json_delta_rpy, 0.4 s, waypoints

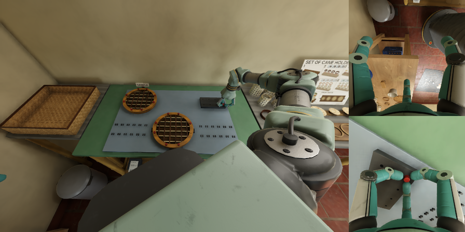R 401 -626 30, 0 0 -100, -85 53 0, 18, tips 0 -17 133, 15 9 132, -15 8 132. L 358 401 317, 0 0 -100, 0 -100 0, 142, tips 0 82 147, 71 -41 147, -71 -41 147. Base. Head -30 53. Camera 89 -38 645, 52 -31 -80, -51 -86 0

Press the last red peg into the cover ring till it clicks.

{"right": {"position": {"x": 0.7, "y": 0.7, "z": 0.3}, "grip": 0.06, "thumb": {"thumb_x": 0.0, "thumb_y": 5.0, "thumb_z": 0.0}, "index": {"index_x": -4.0, "index_y": -3.0, "index_z": 0.0}, "middle": {"middle_x": 4.0, "middle_y": -2.0, "middle_z": 0.0}}, "left": {"position": {"x": 0.2, "y": -0.2, "z": -0.1}}, "base": {"forward": 0.1, "left": 0.0, "turn_left": 0.0}}
